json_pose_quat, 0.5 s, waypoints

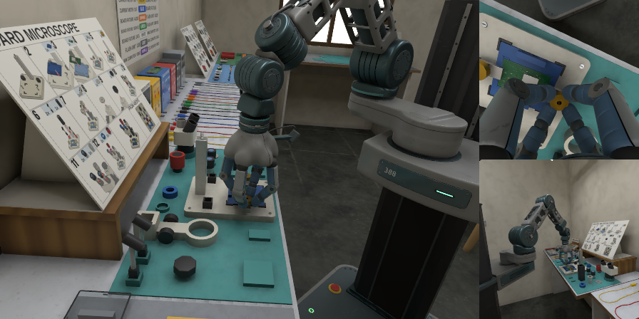R 416 -211 830, 0 0 -100, 91 41 0, 19, tips 0 -19 157, 19 0 157, 0 19 156, -19 0 157. Base. Camera 868 204 1215, -64 -63 -43, -72 69 7
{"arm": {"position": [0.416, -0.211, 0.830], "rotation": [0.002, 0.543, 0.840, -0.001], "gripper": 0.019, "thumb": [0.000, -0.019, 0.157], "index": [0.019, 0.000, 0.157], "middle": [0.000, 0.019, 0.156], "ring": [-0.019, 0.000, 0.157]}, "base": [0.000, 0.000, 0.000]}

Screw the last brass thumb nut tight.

{"arm": {"position": [0.416, -0.210, 0.831], "rotation": [0.001, 0.903, 0.429, -0.003], "gripper": 0.004, "thumb": [0.000, 0.000, 0.146], "index": [-0.009, 0.000, 0.139], "middle": [0.000, -0.008, 0.141], "ring": [0.009, 0.000, 0.140]}}
